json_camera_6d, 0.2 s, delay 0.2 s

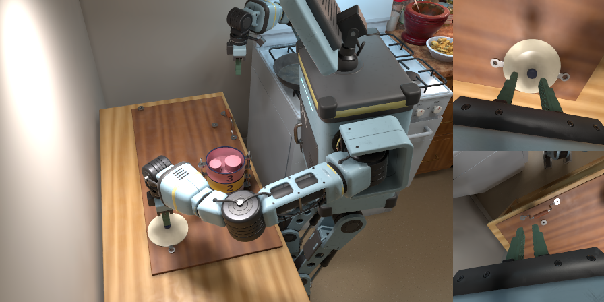R 46 -319 1546, -1 73 69, 3 69 -73, 15. L -195 208 1259, 0 73 69, 23 67 -71, 39. Base. Camera 1097, 0 -72 -69
{"right": {"position": [0.046, -0.319, 1.546], "rotation": [0.999, -0.018, 0.028, 0.032, 0.687, -0.726], "gripper": 0.015}, "left": {"position": [-0.195, 0.208, 1.259], "rotation": [0.972, -0.161, 0.169, 0.233, 0.668, -0.707], "gripper": 0.039}, "base": [0.000, 0.000, 0.000]}

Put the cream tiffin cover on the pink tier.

{"right": {"position": [0.046, -0.318, 1.546], "rotation": [0.999, -0.018, 0.027, 0.032, 0.687, -0.726], "gripper": 0.015}, "left": {"position": [-0.194, 0.233, 1.273], "rotation": [0.970, -0.167, 0.175, 0.242, 0.667, -0.705], "gripper": 0.039}, "base": [0.000, 0.000, 0.000]}
